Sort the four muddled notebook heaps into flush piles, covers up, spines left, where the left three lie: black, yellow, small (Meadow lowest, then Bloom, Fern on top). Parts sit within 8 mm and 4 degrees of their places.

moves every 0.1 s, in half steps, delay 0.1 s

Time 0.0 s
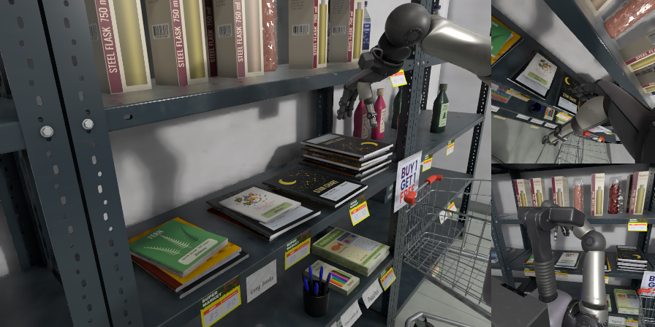C517 R557530431500600500460500592081t513490603i518589604m503590605r489590602e636516421

hold
B498503503
B492511512
B483521525
B474531536
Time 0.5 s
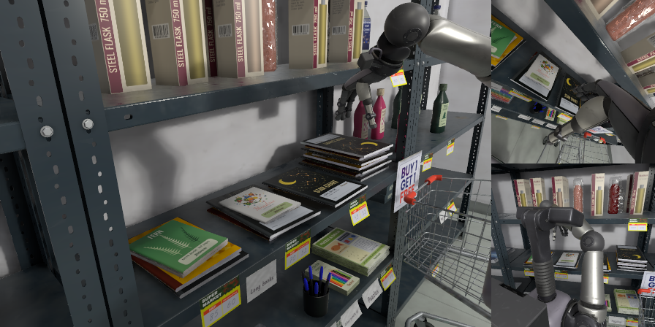C517 R555530427500600499458500591081t513490603i518589604m503590605r489590602e634516420

B467539546
R498498493 B461545553
B458548557
B458549558
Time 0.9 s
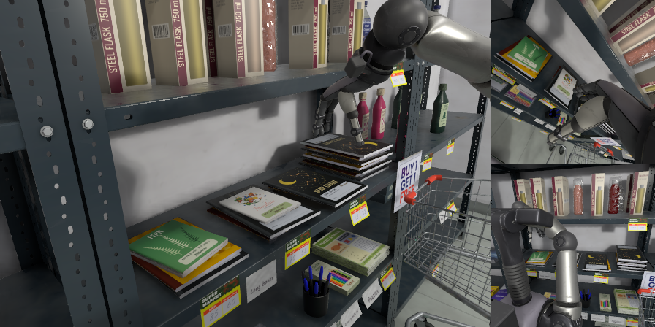C517 R537530395500600500445500584081t513490603i518589604m503590605r489590602e619515401

B460547556
B463543552
B468537544
B475530535
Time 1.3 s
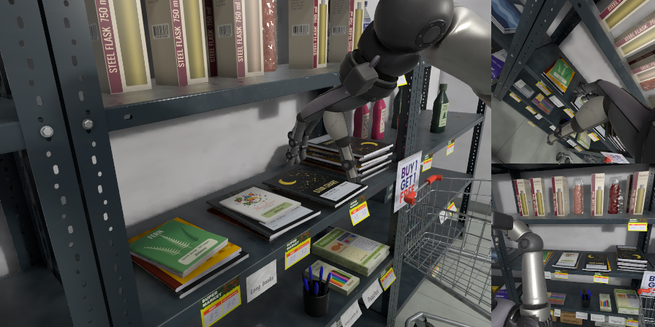C517 R523530356500600500433500574081t513490603i518589604m503590605r489590602e602516375

B484520524
B493509511
hold
hold
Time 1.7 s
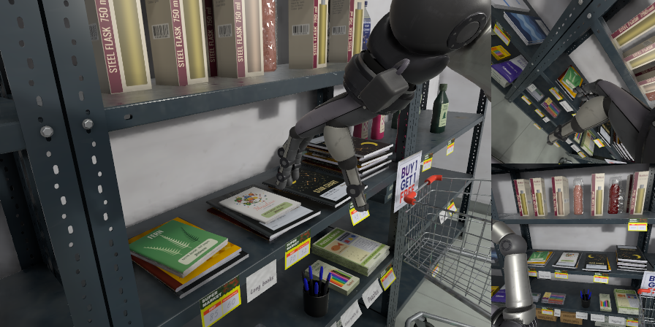C517 R520530340500600500429500570081t513490603i518589604m503590605r489590602e596516362

hold
hold
hold
hold
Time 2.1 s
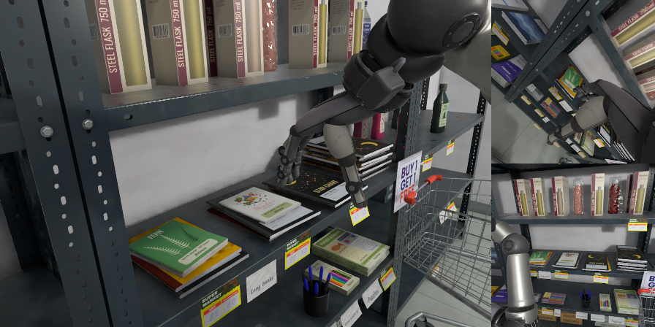C517 R520530342500600500429500570081t513490603i518589604m503590605r489590602e596516362

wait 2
R499502497496498500500
R496504494489494502500
R492508488479488505500
R490512481467484507500e510504531
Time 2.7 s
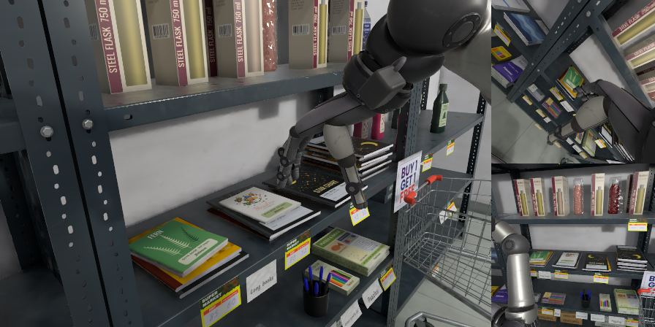C517 R519530341500600498428501569081t513490603i518589604m503590605r489590602e596516363

R489512472456480509500e514506542
R490508464443478511500e518510554
R492502459429476514500e520516567
R498488454417478516500e525522576
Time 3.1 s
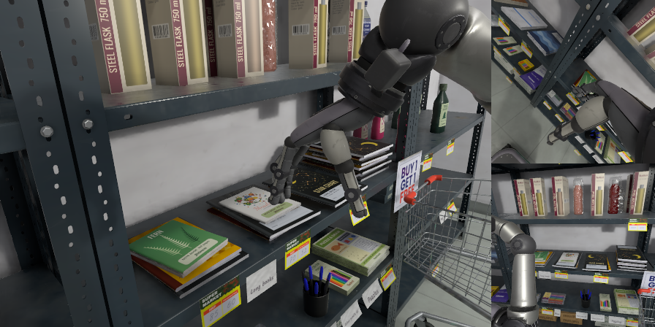C517 R517532336496597474420513559081t513490603i518589604m503590605r489590602e598517370

R503472456404482517500e529530583
R510450463392486519500e534536587
R514430480382494518500e540544592
R518412504372502516500e546552594
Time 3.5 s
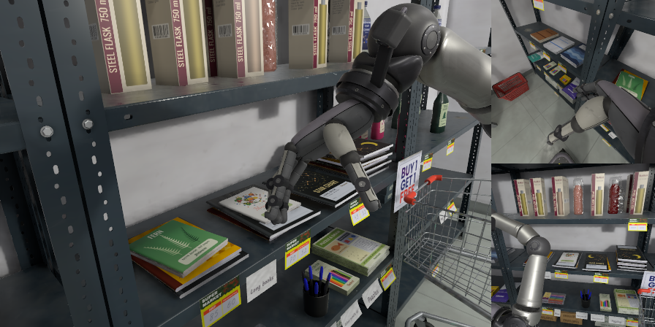C517 R517527327493569428412530537081t513490603i518589604m503590605r489590602e603521383

R518398539365512512500e551560592
R515396578360522508500e557568588
R511404619359530501500e562574581
R505426658359538494500e567578572
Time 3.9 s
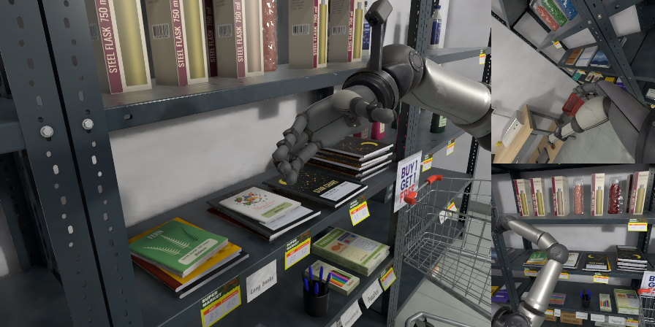C517 R520512329487508401410540516081t513490603i518589604m503590605r489590602e612531398

R501458691360546486500
R502502712365554477500
R507546721370558471500e577578544
R516590715379560465500e577574533
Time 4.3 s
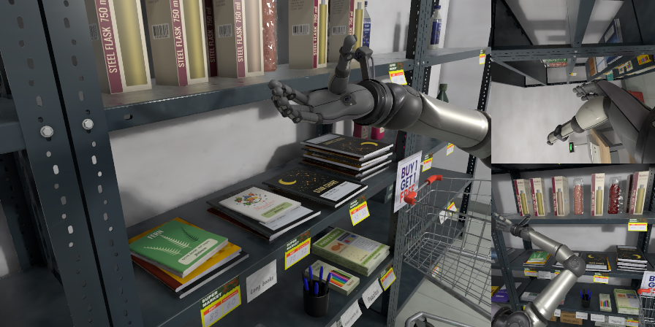C517 R520498363461429441414550497081t513490603i518589604m503590605r489590602e624544410

R525628702389560460500e576572524
R538654677399560456500e574562513
R552670647409556451500e571556505
R563674617420552451500e566548499
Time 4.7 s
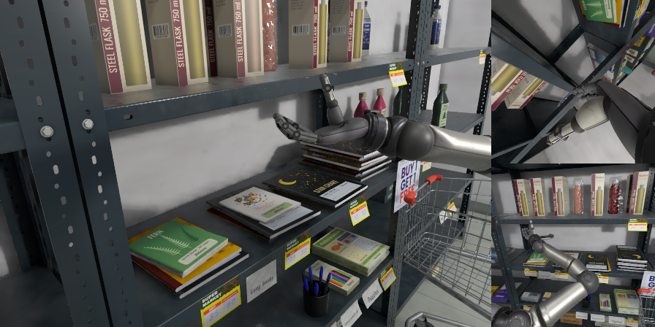C517 R524516401436424514423562487081t513490603i518589604m503590605r489590602e637557415

R570668588430548453500e559542496
R570654563442542455500e551534494
R568632540451534460500e544526491
R559608524461528466500e535520492
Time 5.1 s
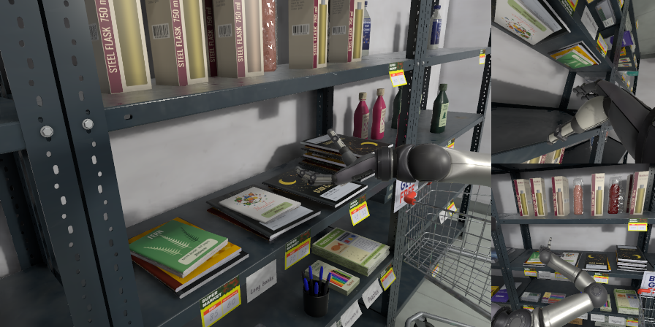C517 R536547420431460561437574477081t513490603i518589604m503590605r489590602e648565414

R548580514471520474500e526516493
R532552506481514482500
R518526503
R506510500
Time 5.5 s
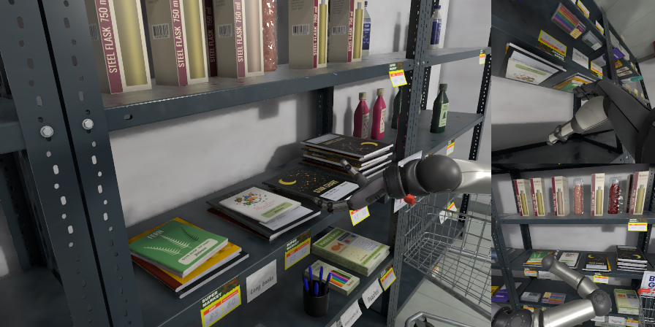C517 R545564424436485575446578470081t513490603i518589604m503590605r489590602e654568413

hold
R499500497501500498500
hold
Rt500501501i500499501m500498500r500498500
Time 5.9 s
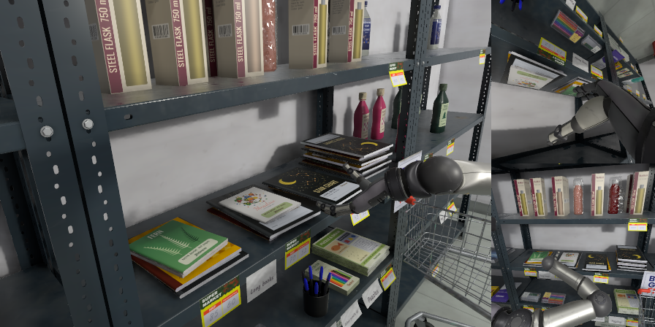C517 R546565424437487576447579469081t513490603i518589604m503590605r489590602e654568413

R497500501501500496500t500510501i500490501m500490500r500490500
R496502505502500490500t500511501i500488501m500488500r500488500
R495504509501500481500t500514501i500489500m500488500r500488500
R494506511503500475500t500512500i500490499m500488500r500488500
R493506512502498471500t500512500i500489500m500488500r500488500
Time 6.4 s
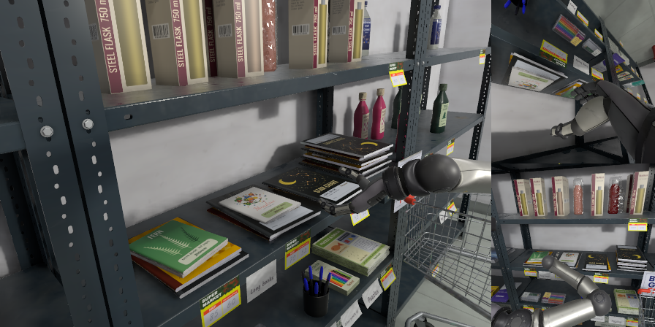C517 R546566425436490576451582470064t513501605i518577606m503578605r490578602e653567413

R493508514503496469500t500512500i500488500m500488500r500488500
R493510519502496467500t500511500i500488500m500488500r500489500
R491512518503496465500t500506500i500497500m500499500r500495500
R490512520503494463500t500498500i500499500m500499500
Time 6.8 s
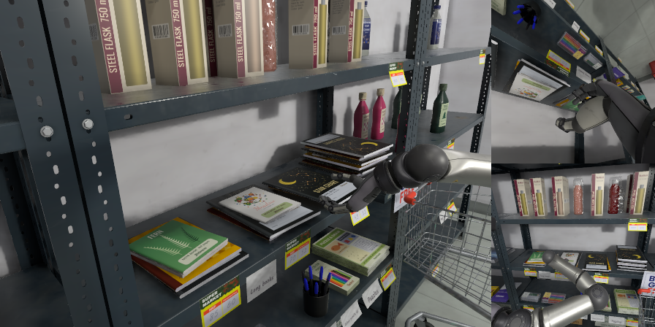C517 R545568428434501575467590470036t513515605i518563605m503564605r490564602e648564414

R490512520506494462500t500501500i500499500m500499500r500498500
R492510521506492462500t501514497i500491499m500493499
R493510519506492462500t500504500i500497500m500496500
R493512519505490463500t501513497i500493499m500496499
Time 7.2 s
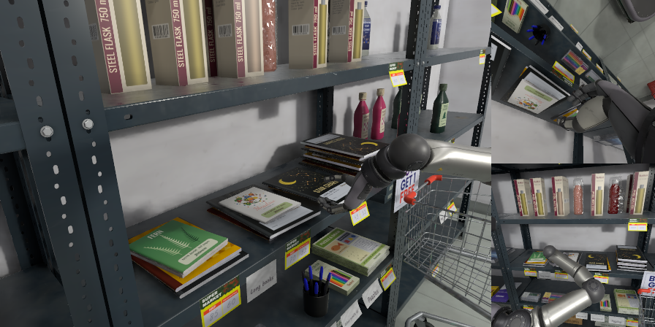C517 R543571432433514573489595471029t513519604i518560605m503561605r490560602e642561415

R492510516504490465500t499495501i500502500m500501500
R492508516503490469500m500501500
R493508514504492474500t499493501
R494506511504494478500
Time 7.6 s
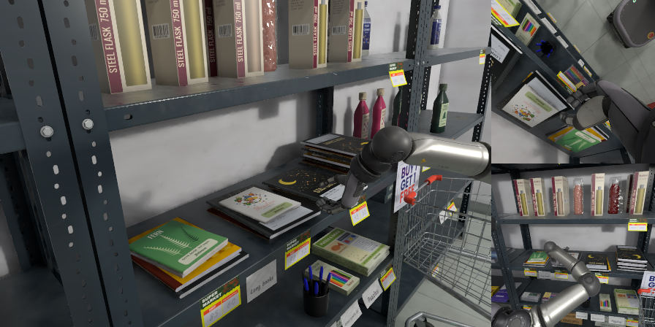C517 R542573435433527569511596474023t513522604i518557605m503559605r490560602e636559415

R496506509503494482500
R498502506502496488500
hold
hold
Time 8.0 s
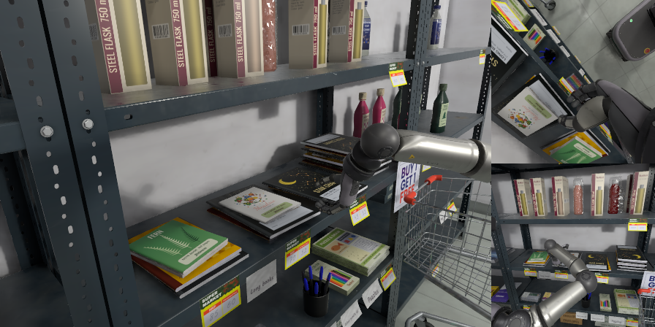C517 R541574437434533567523594475027t512519604i518559605m503559605r490560602e633557415

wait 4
R500498496
hold
hold
R499498497
hold
hold
B502500500
B512501500
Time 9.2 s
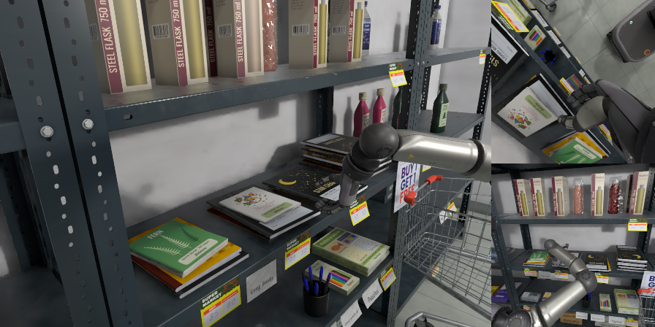C517 R541574437434534567524594476027t512519604i518559605m503559605r490560602e632557415

B528502499
B542502498
R490506505499500497500 B549503498
B547503499
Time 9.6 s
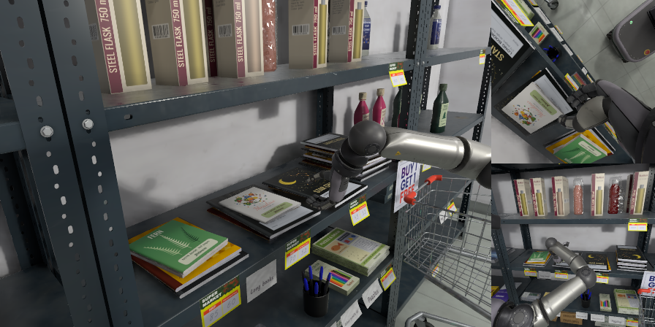C517 R535574443434534567524594476027t512519604i518559605m503559605r490560602e625557422

B537502499
B520501499
hold
hold
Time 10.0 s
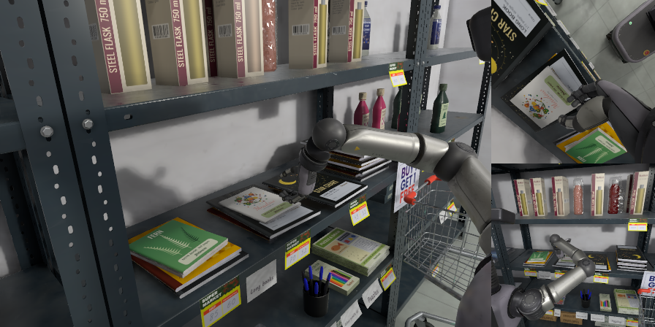C517 R522575455435535567525594475027t512519604i518559605m503559605r490560602e613557432

hold
hold
hold
hold
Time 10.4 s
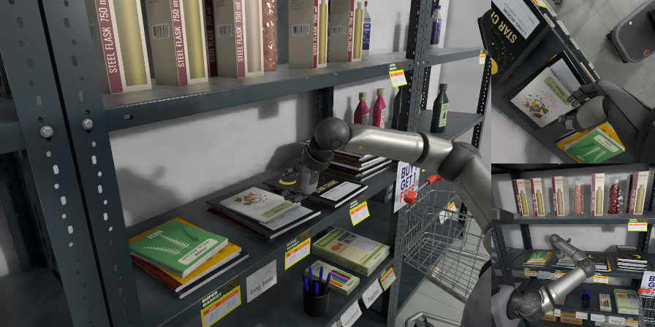C517 R523574454435534567524594476027t512519604i518559605m503559605r490560602e614557432

hold
R476512519508484484500
R449526541518466470500
R424538561528450455500
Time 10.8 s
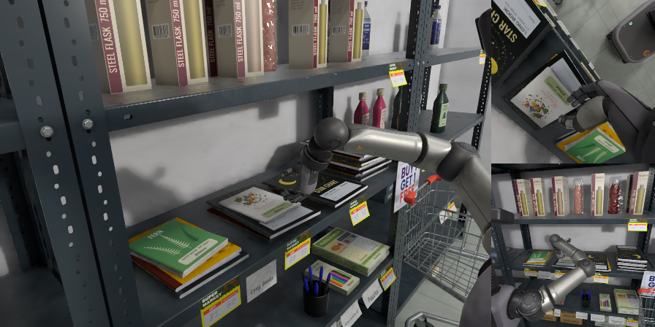C517 R522575455434535566526594477027t512519604i518559605m503559605r490560602e613557432

R416538569534440449500
R421528569539434448500
R428518567542430450500
R430510566546424451500
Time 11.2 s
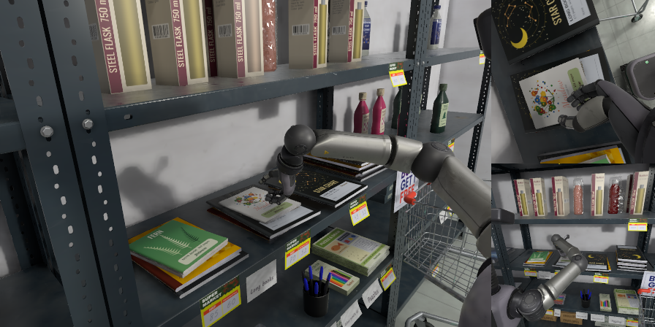C517 R509582466426545550555583506027t512519604i518559605m503559605r490560602e598556431

R430506566551418451500
R430504566554412452500
R431502564557410457500
R436502562555412463500
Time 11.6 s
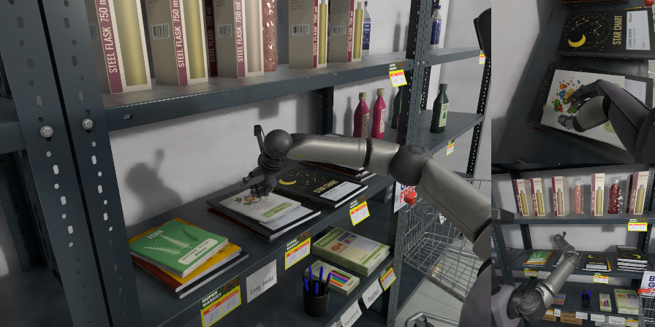C517 R497584477423557528562557555027t512519604i518559605m503559605r490560602e586556428

R440502557552414468500
R447504551548422475500
R454504543542432479500
R465504532533448487500
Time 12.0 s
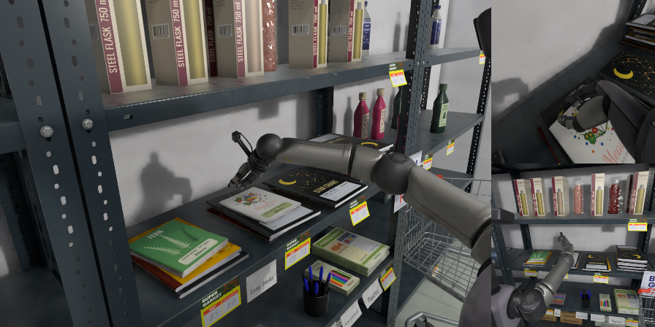C517 R486585486427568507532524592027t512519604i518559605m503559605r490560602e577560425

R477506521522464491500
R488504510512480496500
hold
R499498497502498501500
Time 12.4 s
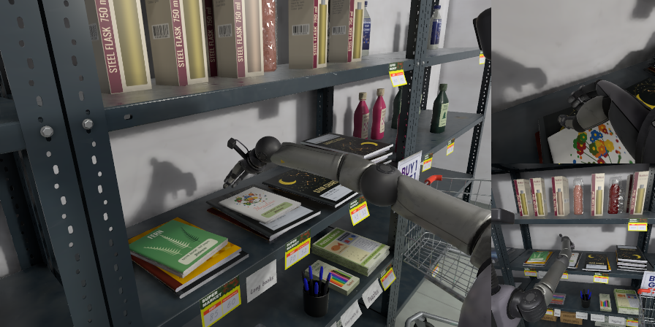C517 R482587491431572500508508599027t512519604i518559605m503559605r490560602e570565422

hold
hold
R501498498
R499500497
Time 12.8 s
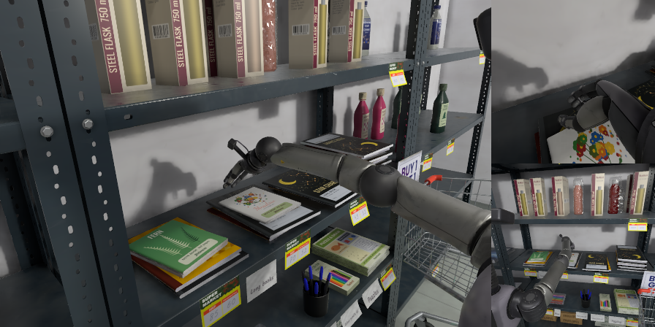C517 R482587491431572500507507599027t512519604i518559605m503559605r490560602e570565422

R499510497
R499520497
R501526498
R503524497
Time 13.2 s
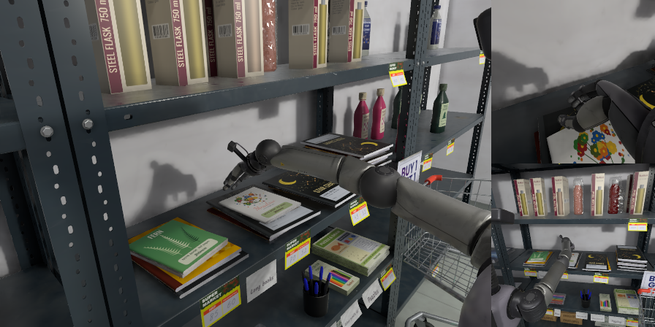C517 R481589491431572500507507599027t512519604i518559605m503559605r490560602e570565422

R511514487
R524506475
R542500456
R560498441e612478544
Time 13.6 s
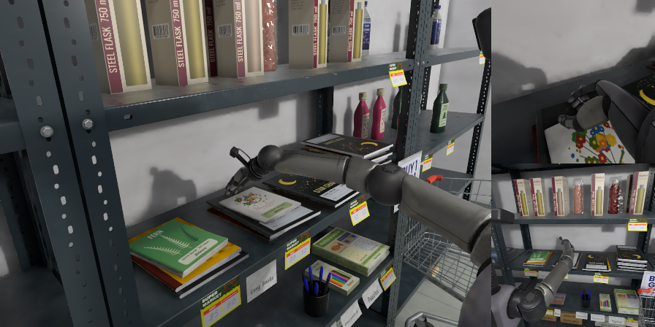C517 R484592489431572500507507599027t512519604i518559605m503559605r490560602e575566425

R569500430e612482538
R570498428
R557498438
R544498452
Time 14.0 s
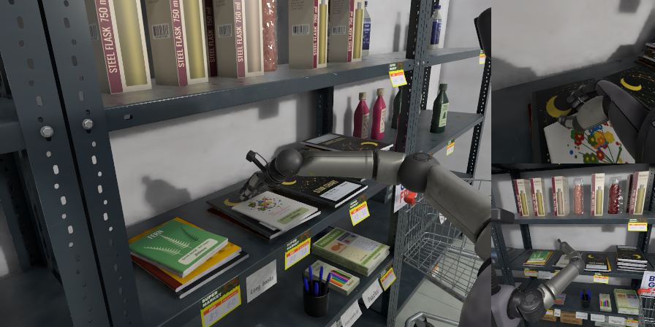C517 R494592480431572500508507599027t512519604i518559605m503559605r490560602e594562432

R524500470
R510496485
R500476494
R500456496498502499500
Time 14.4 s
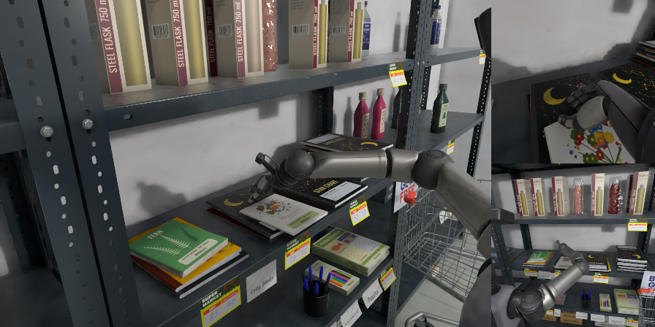C517 R499592474431572500507507599027t512519604i518559605m503559605r490560602e602561433

R513454488490518503500
R534466477478540507500
R562482459458572514500
R585486444444598519500
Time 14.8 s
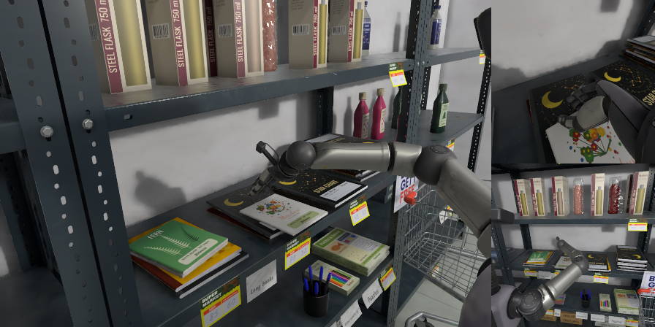C517 R501586472430571503516513598027t512519604i518559605m503559605r490560602e602558432

R601490435434614527500
R607494431432618532500e536496501
R607498431431618541500
R606504433434616546500
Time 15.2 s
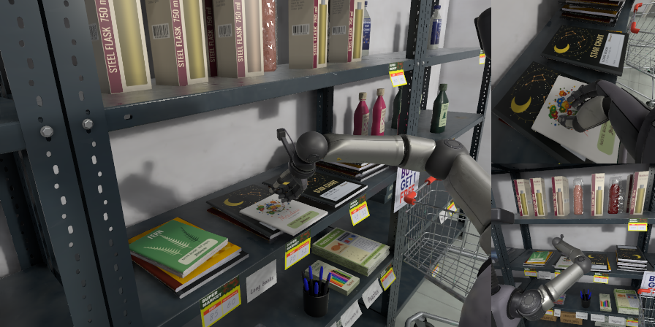C517 R519584462427563526565554553027t512519604i518559605m503559605r490560602e607555431

R604510432436614551500
R603514432441608555500
R586518442451590550500
R566522456464568540500
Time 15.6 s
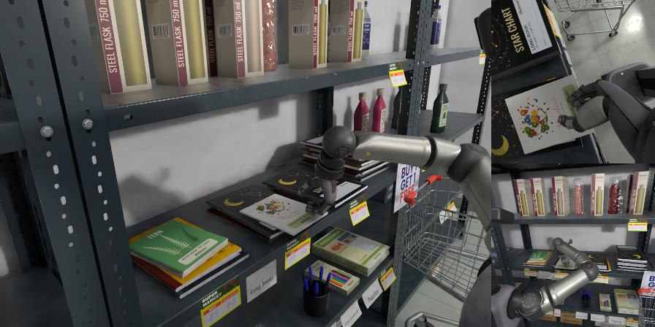C517 R537585451434555552556581485027t512519604i518559605m503559605r490560602e620558431

R535532475478540524500
R514544486
R501552496
R498552499
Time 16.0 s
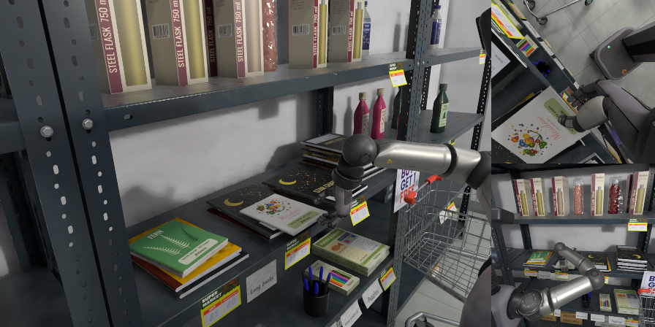C517 R544591447440553560538585463027t512519604i518559605m503559605r490560602e630562430

R498536499
hold
hold
hold
